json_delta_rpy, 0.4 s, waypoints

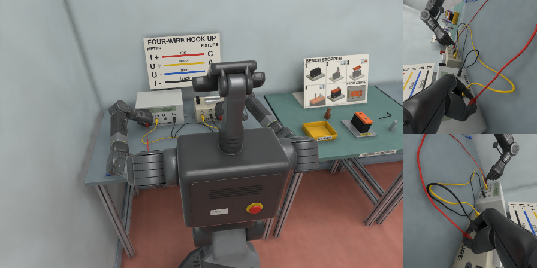R 622 -96 59, 48 0 -88, 0 100 0, 2, tips 16 34 125, 16 57 126, 7 44 65, -10 42 58, -22 41 53. L 619 312 59, 52 1 -85, -3 100 0, 3, tips 15 -33 124, 16 -57 126, 7 -45 65, -10 -43 57, -22 -41 52. Base. Camera -481 127 892, 76 -8 -65, -12 -99 -2

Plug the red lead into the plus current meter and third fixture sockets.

{"right": {"position": {"x": 7.4, "y": 1.2, "z": -0.4}, "grip": 0.00, "thumb": {"thumb_x": 1.6, "thumb_y": 8.8, "thumb_z": -2.1}, "index": {"index_x": 1.7, "index_y": -9.1, "index_z": -2.8}, "middle": {"middle_x": -0.1, "middle_y": 1.1, "middle_z": -1.5}, "ring": {"ring_x": -0.1, "ring_y": 0.5, "ring_z": -0.6}, "little": {"little_x": 0.7, "little_y": -0.1, "little_z": -0.7}}, "left": {"position": {"x": 7.0, "y": -2.5, "z": 0.1}, "rotation": {"roll": 0.1, "pitch": -0.1, "yaw": 0.1}, "grip": 0.00, "thumb": {"thumb_x": 0.9, "thumb_y": -7.2, "thumb_z": -1.9}, "index": {"index_x": 1.1, "index_y": 8.0, "index_z": -2.8}, "middle": {"middle_x": 0.0, "middle_y": 0.0, "middle_z": 0.1}, "ring": {"ring_x": -0.2, "ring_y": 0.5, "ring_z": 0.2}, "little": {"little_x": 0.7, "little_y": -0.4, "little_z": -0.4}}, "base": {"forward": -0.5, "left": -0.3, "turn_left": 0.0}}
